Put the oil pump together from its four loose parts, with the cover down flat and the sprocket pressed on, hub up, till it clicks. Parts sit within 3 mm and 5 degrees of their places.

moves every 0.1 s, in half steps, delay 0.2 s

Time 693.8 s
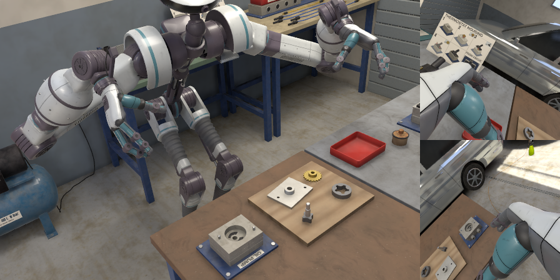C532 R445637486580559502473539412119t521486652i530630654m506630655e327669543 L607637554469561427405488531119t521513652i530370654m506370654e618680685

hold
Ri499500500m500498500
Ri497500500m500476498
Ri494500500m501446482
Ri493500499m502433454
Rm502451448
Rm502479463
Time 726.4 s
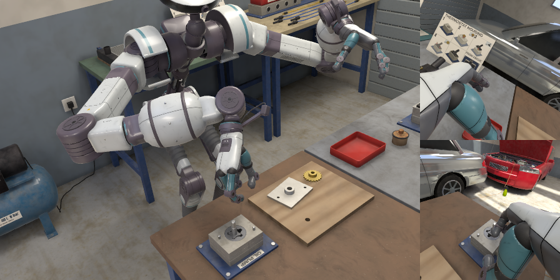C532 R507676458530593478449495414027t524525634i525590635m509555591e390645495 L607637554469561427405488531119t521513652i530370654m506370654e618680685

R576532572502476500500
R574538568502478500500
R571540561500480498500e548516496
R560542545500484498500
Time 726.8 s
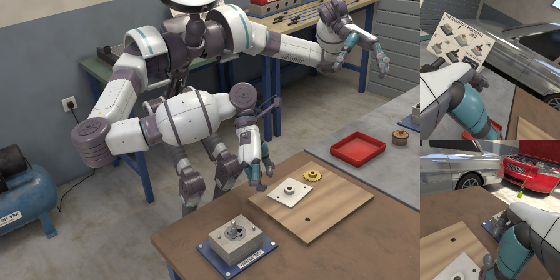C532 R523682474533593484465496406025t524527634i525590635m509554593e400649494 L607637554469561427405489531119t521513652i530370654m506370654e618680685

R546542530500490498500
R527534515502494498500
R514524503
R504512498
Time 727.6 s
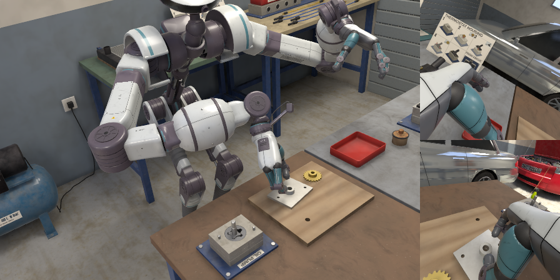C532 R536693482536592488475497403025t524527634i525590635m509554593e410654494 L607637554469561427405488531119t521513652i530370654m506370654e618680685

R508510498
R510520497498502500500
R510524497498502500500
R508524498
R506518498
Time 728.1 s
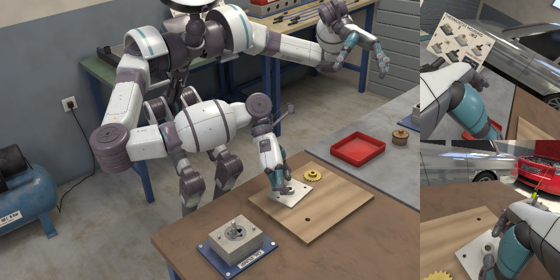C532 R537695482536592487474496403025t524527634i525590635m509554593e412655494 L607637554469561427405488531119t521513652i530370654m506370654e618680685

R504512498
R504508500
hold
hold
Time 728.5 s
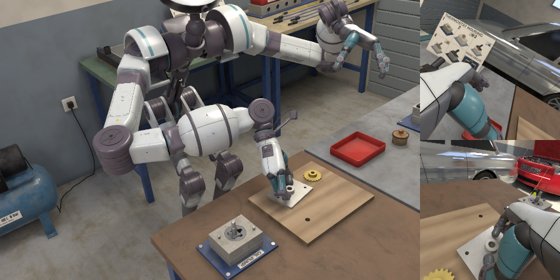C532 R538699481536592486474495404025t524527634i525590635m509554593e413657494 L607637554469561427405488531119t521513652i530370654m506370654e618680685

hold
Rt500503500i501496500
R500504498t500504500i501495500
Rt500504500i501495500
Ri500495500
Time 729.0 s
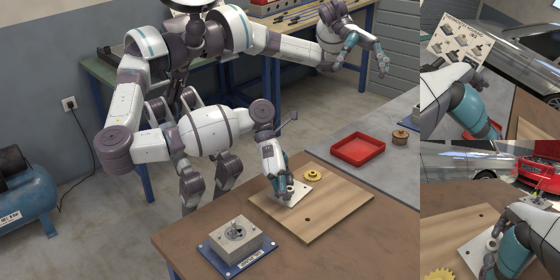C532 R539699482536592486474496404023t524528633i525588635m509554593e413657494 L607637554469561427405488531119t521513652i530370654m506370654e618680685

Rt499502500i500495500
Rt499502500i500495500
Rt499503500i500501500
Rt500503501i500501500
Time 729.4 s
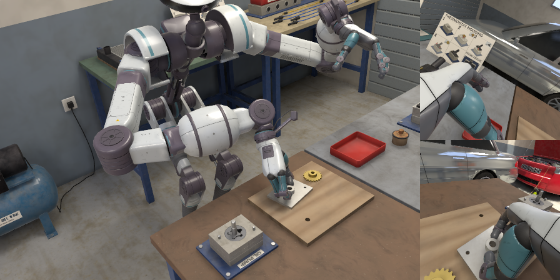C532 R539699481536592486474496404016t525532633i526582635m509554593e413657494 L607637554469561427405488531119t521513652i530370654m506370654e618680685

Rt500504501
hold
Rt499501499i500497499
Rt500505497i501492497m500500497
Rt500510496i502487495m500499496
Rt501512496i502487495
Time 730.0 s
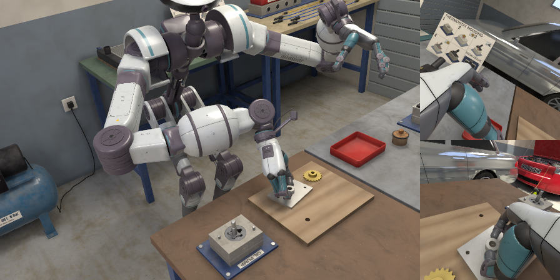C532 R538699482536592486474496404013t525535633i526583635m509554593e413657494 L607637554469561427405489531119t521513652i530370654m506370654e618680685

R500496500t501513496m500500496
R500488500i502487495m500500496
R498472498t501512496i502489496m500500496
R494454494498502500500t501510496i502491496m500500496
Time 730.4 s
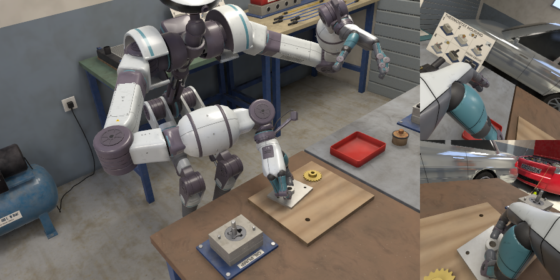C532 R538699481536592486474496404011t525536633i526580635m509553588e413657494 L607637554469561427405488531119t521513652i530370654m506370654e618680685

R483438481498504500500t501511495i502490495m500500496
R468430466500504502500t501512495i502488495m500500496
R453428448500506500500t501513494i502487494m500501497
R441436437500508500500t501513495m500501498
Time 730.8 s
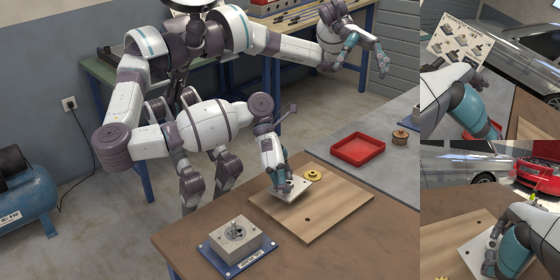C532 R537691480536592485473495404011t524536633i526580635m509554583e412654493 L607637554469561427405488531119t521513652i530370654m506370654e618680685

R432446429500508500500m500502498
R428456426500508500500
R428464422500508500500
R426470422500508500500
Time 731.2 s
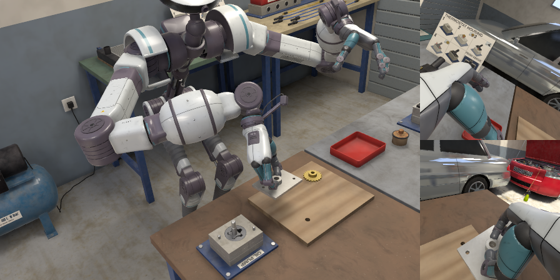C532 R525678467535592483468495405012t524536633i526580635m509555580e402646493 L607637554469560427406488531119t521513652i530370654m506370654e618680685

R426478420500508500500
R424486420500508500500
R430494425500506500500
R439502435498506500500
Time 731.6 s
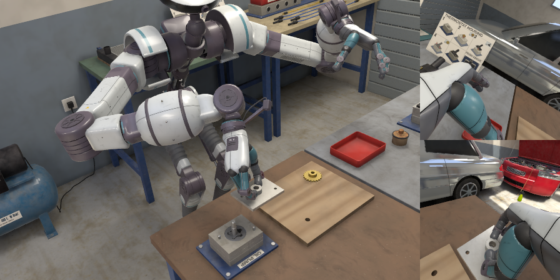C532 R510672450534592482463495407012t524536633i526580635m509556579e388643496 L607637554469560427406488531119t521513652i530370654m506370654e618680685

R454510452
R473518471
R487518487500502500500
R496514496
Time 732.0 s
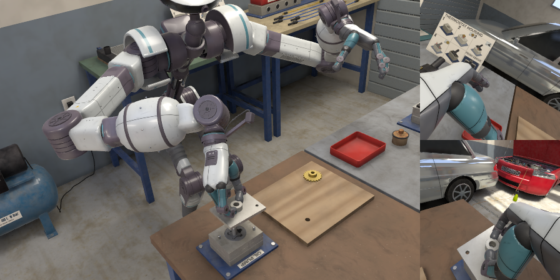C532 R497672436533592480459495409012t524536633i526580635m509556579e379643498 L607637554469561427405488531119t521513652i530370654m506370654e618680685

R500508500e498496500
hold
hold
hold
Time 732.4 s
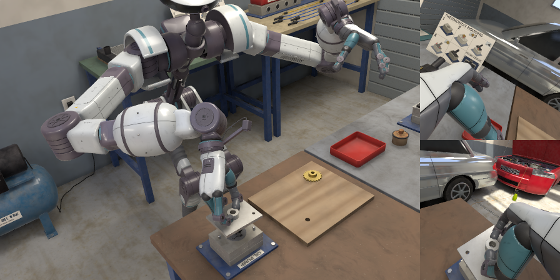C532 R495676435533592480458495409012t524536633i526580635m509556579e378644499 L607637554469561427405488531119t521513652i530370654m506370654e618680685

hold
R498500500500498500500
R498504502502496498500
R496506502504494496500
R498508502
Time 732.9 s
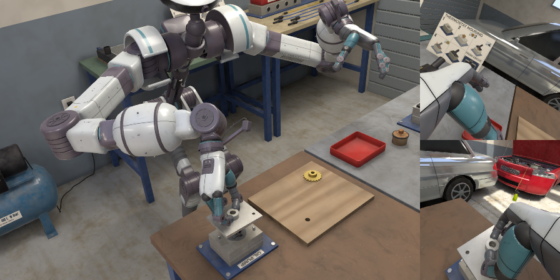C532 R495676435533592480459495409012t524536633i526580635m509556579e378643499 L607637554469561427405488531119t521513652i530370654m506370654e618680685

R498510500
R500512500
R500510500
R500510500
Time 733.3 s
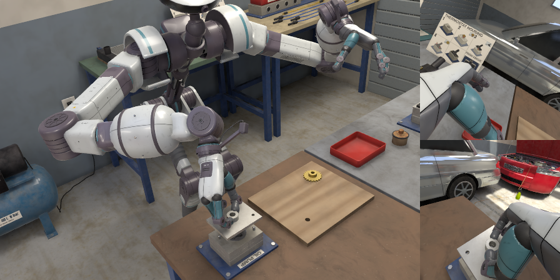C532 R495678435535592483461497408012t524536633i526580635m509556579e376644500 L607637554469561427405488531119t521513652i530370654m506370654e618680685

R500508500
R500510502
R500508502
R498510500
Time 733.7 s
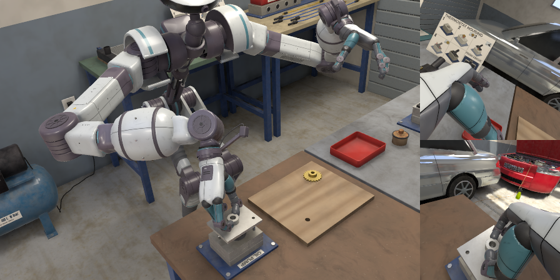C532 R495680435535592483461497408012t524536633i526580635m509556579e376645500 L607637554469561427405488531119t521513652i530370654m506370654e618680685

R498508500
R500510500
R500510500
R500510500
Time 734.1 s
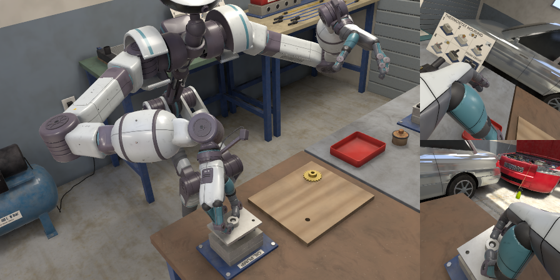C532 R495682435535592483461497408012t524536633i526580635m509556579e375646500 L607637554469561427405488531119t521513652i530370654m506370654e618680685

R500510500
R500510500
R500510502
R500508502
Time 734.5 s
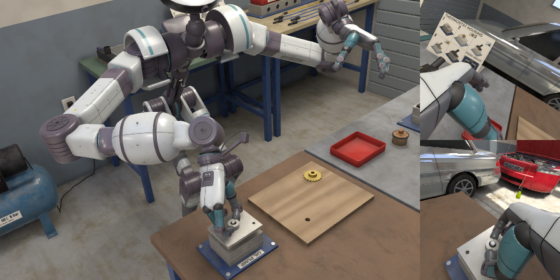C532 R495685435535592483461497408012t524536633i526580635m509556579e375647500 L607637554469561427405488531119t521513652i530370654m506370654e618680685

R500510500
R498510500
R498510500
R500508500
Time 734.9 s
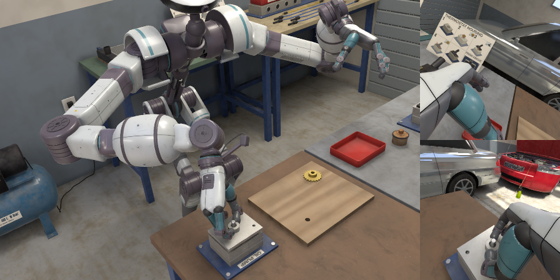C532 R495687435535592483461497408012t524536633i526580635m509556579e375648500 L607637554469561427405488531119t521513652i530370654m506370654e618680685

R500508500
hold
hold
R500500500t501507498i501494498
R500494500t499500500i500499500
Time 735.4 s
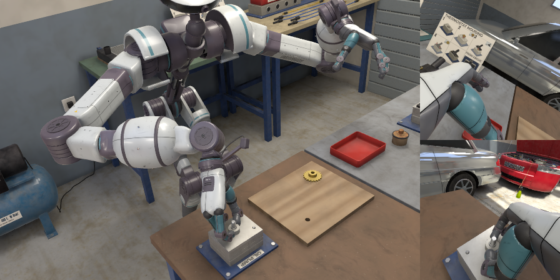C532 R495689435535592483461497408012t524536633i526580635m509556579e375648501 L607637554469561427405488531119t521513652i530370654m506370654e618680685

Rt500499500i500501500
R500492500
R496486502t500499499i500501499
R494478506
R497460522t500495500i499505500m500500501
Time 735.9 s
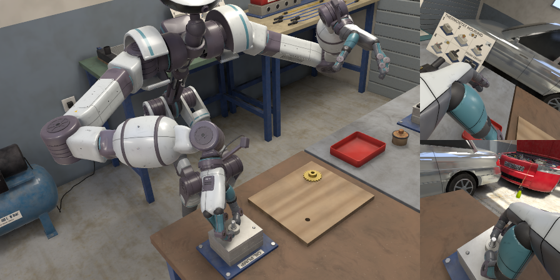C532 R495688435535592483461497408014t524534634i526582636m509556579e375648500 L607637554469561427405488531119t521513652i530370654m506370654e618680685

R506444542500498500500i499506500m500499506
R527442565500496500500m500498509
R550454582500496502500t500498500m500498509e535480484
R567470589500496502500m500500507
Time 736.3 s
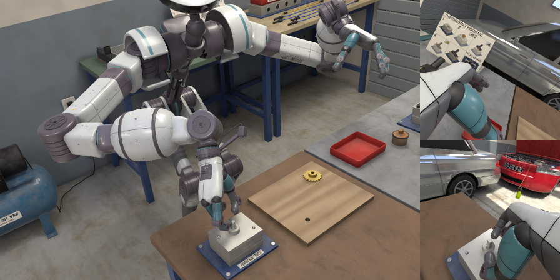C532 R495680439535592483462497408020t524530633i525586635m509555580e374646501 L607637554469561427405488531119t521513652i530370654m506370654e618680685

R575480590502494502500m500501505
R579492590502494502500
R581496588500494502500m500500502
R580504586500494502500
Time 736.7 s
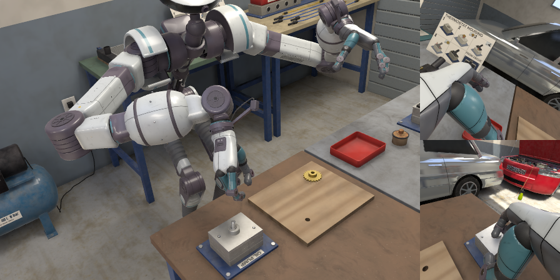C532 R507673457536592483465497407022t524529633i525588635m509554591e383643497 L607637554469561427405488531119t521513652i530370654m506370654e618680685

R582510584500494500500
R582516582502494500500e591488487
R584520582502494502500e591454487
R584524578500494500500e592450491
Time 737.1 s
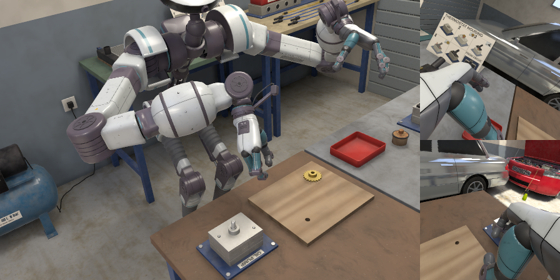C532 R524673475536592484468496405022t524529633i525588635m509554593e401645493 L607637554469561427405489530119t521513652i530370654m506370654e618680685

R584532574500494500500e592460495
R581542566e596474501
R577548556500496500500e590498505
R564554541500496500500
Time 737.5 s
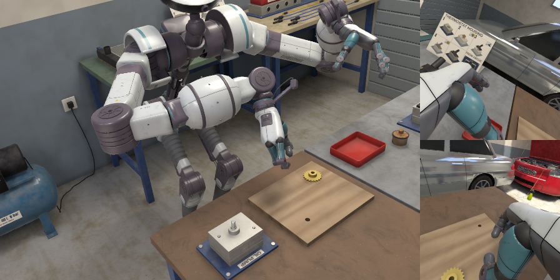C532 R541679492536592486472496404022t524529633i525588635m509554593e420637491 L607637554469561427405489530119t521513652i530370654m506370654e618680685

R547556522
R528542507500498500500
R514528499
R504512500
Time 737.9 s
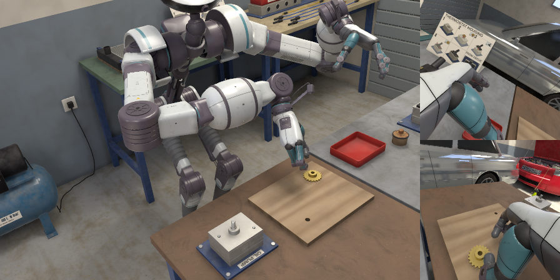C532 R555689501536592487474496403022t524529633i525588635m509554593e437639493 L607637554469561427405488530119t521513652i530370654m506370654e618680685

R500504500
hold
hold
R502506498
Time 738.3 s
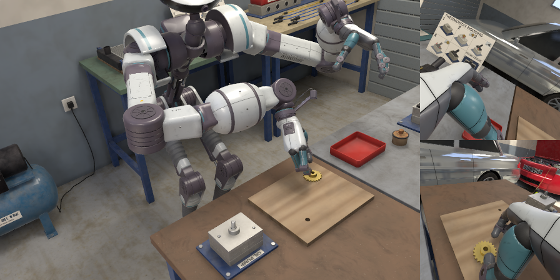C532 R557693501536592487475496403022t524529633i525588635m509554593e438641493 L607637554469561427405488531119t521513652i530370654m506370654e618680685

R504512496t500504499i500496499m500500499
R508520496502498498500t500501500i500499500m500500501
R510526496t500503500i500498500m499500500
R510526496t501507498i501494498m500500497
R508520498t500499500i500499500m500501500
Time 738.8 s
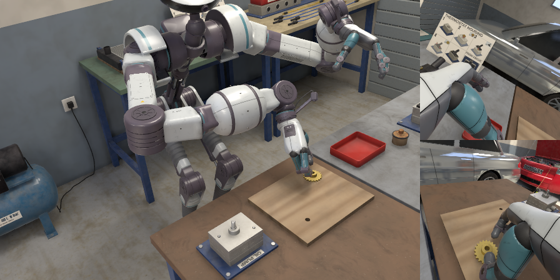C532 R558695500536592487475496403019t524531633i525586635m509554592e438642493 L607637554469561427405488531119t521513652i530370654m506370654e618680685

R506512500t500498501i500501501m500500501
R502506500m500500502
hold
R500502498
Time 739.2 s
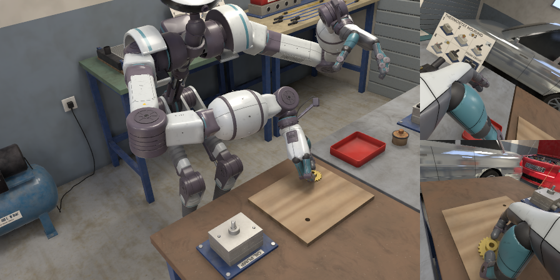C532 R560700500537592488476497403017t524532633i526584635m508555592e439644494 L607637554469561427405488531119t521513652i530370654m506370654e618680685

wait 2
Rt500501500i500498500
Rt500505500i501495500
R502504500
Ri501495500
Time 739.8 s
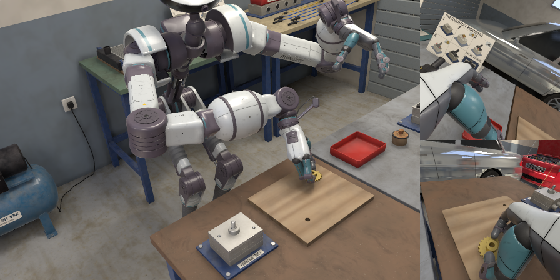C532 R560700500537592488476497403019t524531633i525585635m508554593e439645494 L607637554469561427405488531119t521513652i530370654m506370654e618680685

Ri500495500
Ri500495500
Rt499502500i499501500
Rt500504500
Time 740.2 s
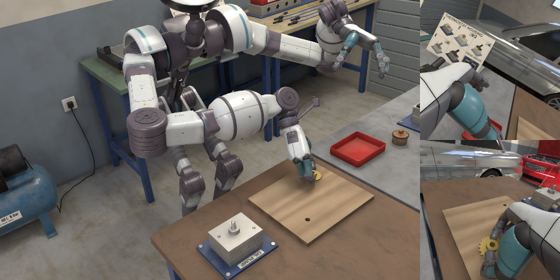C532 R560700500537592488476497403012t525535633i526579635m508554593e439645494 L607637554469561427405489531119t521513652i530370654m506370654e618680685

hold
Rt500504500
Rt500501499i501497499
Rt500505498i501492497m500500497
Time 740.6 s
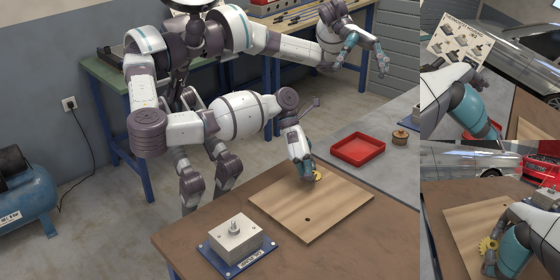C532 R560700500537592488476497403010t525537633i526581636m508554593e439645494 L607637554469561427405488531119t521513652i530370654m506370654e618680685

Rt500510495i502487494m500499496
Rt501513494i502487494
R500500500t501513495m500500496
R500492500m500500496
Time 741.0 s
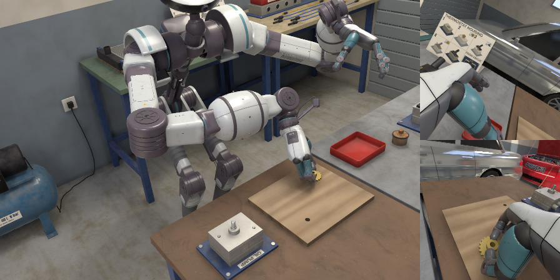C532 R560700500537592488476497403009t525538633i526579635m508554590e439645494 L607637554469561427405488531119t521513652i530370654m506370654e618680685

R498480498m500500496
R494460494t500511496i502489495m500500496
R485444487t500506497i501493497m500500496
R468436470t500505498i501494498m500500496
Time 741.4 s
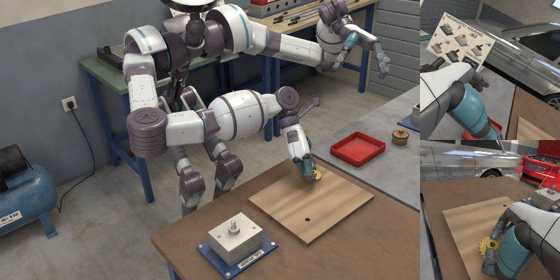C532 R560699500537592488476497403008t525538633i526579635m509554585e439644494 L607637554469561427405488531119t521513652i530370654m506370654e618680685

R452434452t500506498i501492497m500500497
R437438437t501508497i502491496m500501497
R428446428500502500500t501509496i502490495
R426456424t501511496i502488495m500502499
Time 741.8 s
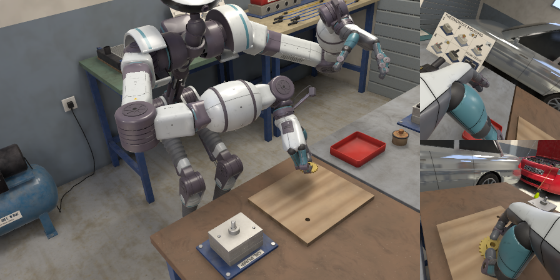C532 R554686494537592488475497403008t524538633i526579635m509554581e431637492 L607637554469560427406488531119t521513652i530370654m506370654e618680685

R424464422t501512495i502487494
R422470422
R420474420t502513495i503486494e410484511
R420478420500502500500e411488513
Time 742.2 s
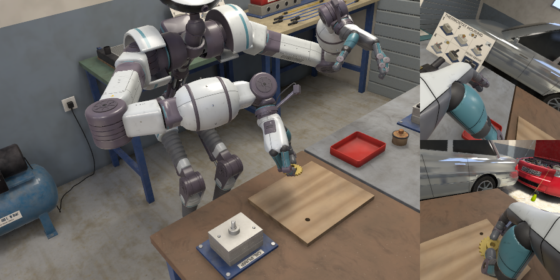C532 R538677478537592487475497403009t524538633i526578635m509556579e412633492 L607637554469560427406488531119t521513652i530370654m506370654e618680685

R420482418e415490516
R418488418
R418490418
R418498420
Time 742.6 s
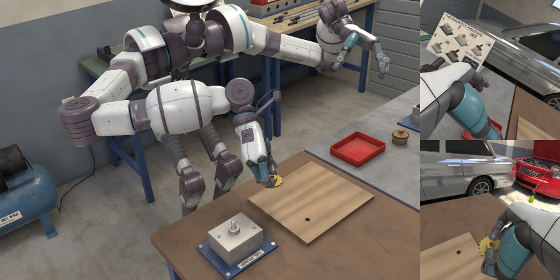C532 R522672461536592487474497403009t525538633i527578636m509556579e393630494 L607637554469561427406488531119t521513652i530370654m506370654e618680685

R422500420
R430508427
R441516441
R460522462498502500500e471504511
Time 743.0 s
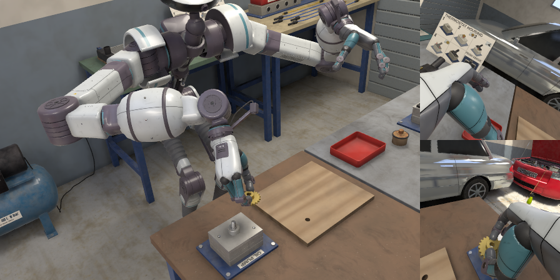C532 R505671444536592487474497403009t525538633i527578636m509556579e378631498 L607637554469560427406488531119t521513652i530370654m506370654e617680686

R479522479
R494518492
R498512498
hold
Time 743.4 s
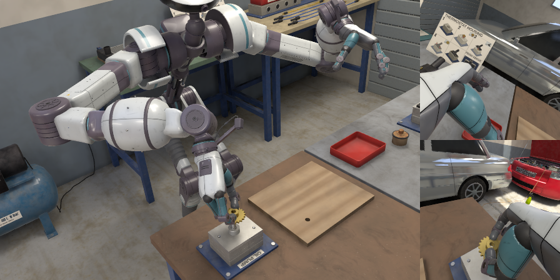C532 R496675435536592487474497404009t525538633i527578636m509556579e372632501 L607637554469561427405488531119t521513652i530370654m506370654e618680685

hold
hold
R502500502
R502504504502504502500
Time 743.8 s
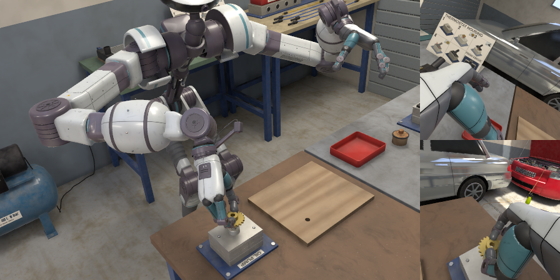C532 R495677434536592486473496404009t525538633i527578636m509556579e372633501 L607637554469561427405488531119t521513652i530370654m506370654e618680685

R500506506504506504500
R500508504504504504500
R500508502
R498510500
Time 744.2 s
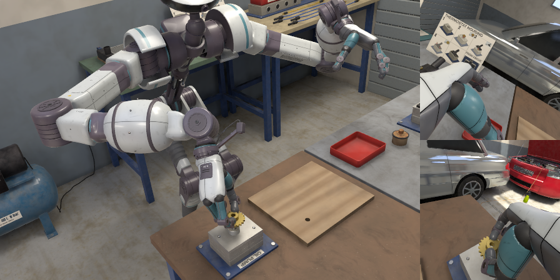C532 R495678435535593487471498404009t525538633i527578636m509556579e373633501 L607637554469561427405488531119t521513652i530370654m506370654e618680685

R498510500
R500510500
R500512500
R500510500
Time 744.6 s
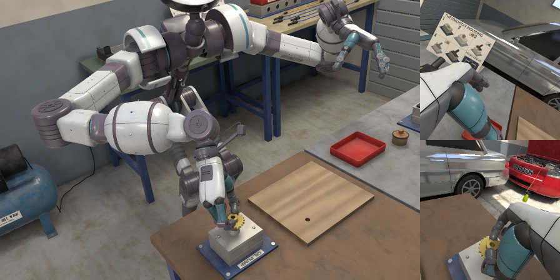C532 R495680435534593488471498404009t525538633i527578636m509556579e373633500 L607637554469561427405489531119t521513652i530370654m506370654e618680685

R500510502
R500508502
R500508500
R500508500
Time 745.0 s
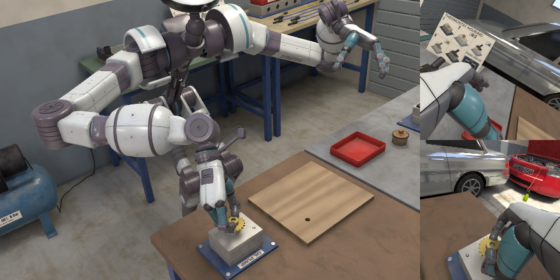C532 R495682435534593488471498404009t525538633i527578636m509556579e373634500 L607637554469561427405488531119t521513652i530370654m506370654e618680685

R500510500
hold
hold
hold
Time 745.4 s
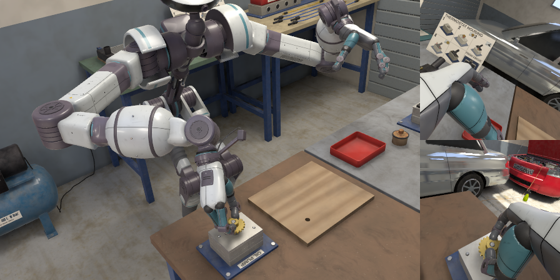C532 R495683435534593487471498404009t525538633i527578636m509556579e373635500 L607637554469561427405489531119t521513652i530370654m506370654e618680685

R502508500
R502514502
R502518502
R500522502
R502526500
R502530500
R502536502
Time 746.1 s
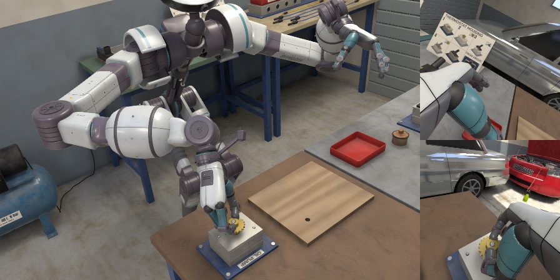C532 R495683435535593487471498404009t525538632i527578635m509556579e373635501 L607637554469561427405489531119t521513652i530370654m506370654e618680685

R502538502
R502542500
R502546500
R502504498
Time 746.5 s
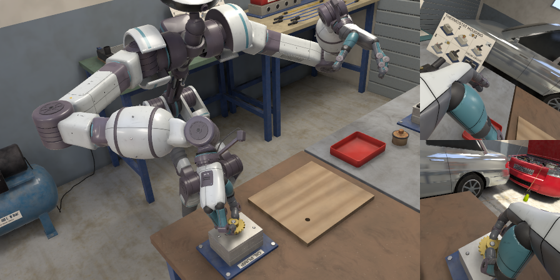C532 R495684435535593487471497404009t526539632i528579635m509556579e373636501 L607636555469560427405489531119t521513652i530370654m506370654e618680685

hold
hold
hold
hold
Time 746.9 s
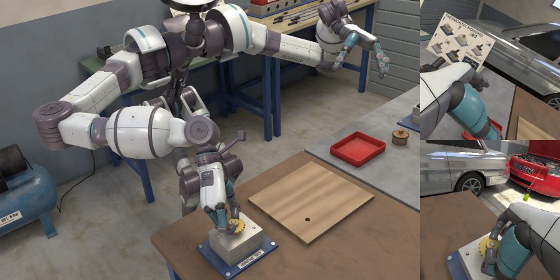C532 R495684435534593488471498404009t525539632i527578635m509556579e373636500 L607637554469561427405488531119t521513652i530370654m506370654e618680685

hold
R500502502
R500498502
hold
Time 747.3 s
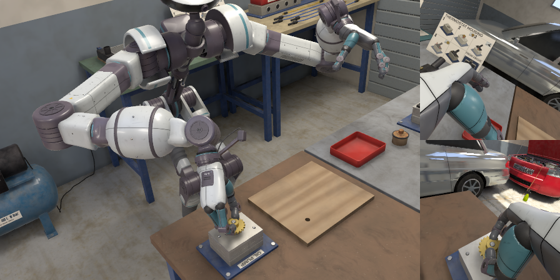C532 R495684435534593488471498404008t525539632i527579636m509556579e373636500 L607637554469561427405489531119t521513652i530370654m506370654e618680685

hold
Rt501510496i501489495
R502496502t500503499i500496499
Rt500499500i501500500
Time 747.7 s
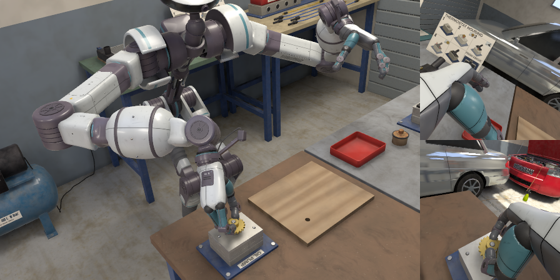C532 R495683435534593488471498404008t525539633i527579636m509556579e373635500 L607637554469561427405488531119t521513652i530370654m506370654e618680685

R500494502i500501500
R496488502t500499500
R492480502i500501499
R484462505t500497500i500503499
